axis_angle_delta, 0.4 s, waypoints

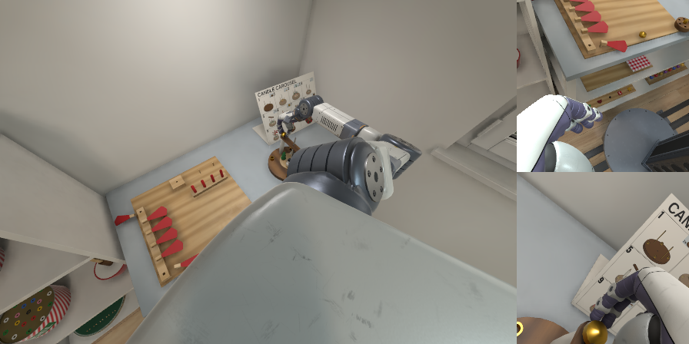R 325 -681 934, -1 0 -100, 93 -36 -1, 21, tips 14 26 124, 23 62 125, 7 63 125, -10 43 56, -22 42 51. L 151 333 1006, -57 -37 -74, -79 49 37, 96, tips 15 12 123, 21 -106 124, 4 -106 125, -13 -107 122, -28 -104 102. Base. Head -58 55. Camera 88 -61 1521, 30 -49 -82, -85 -53 0

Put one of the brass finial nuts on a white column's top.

right position: 0.0 -0.2 -0.1; rotation: 0.00 0.00 -1.00 43.5; gripper: 0.6; thumb: 0.3 0.9 -0.2; index: -0.1 -0.6 -0.2; middle: -0.1 -0.2 -0.1; ring: 0.0 0.0 0.0; little: 0.0 0.0 0.0
left position: 0.0 0.0 0.0
base: 0.0 0.0 0.0
head: 0.1 0.0
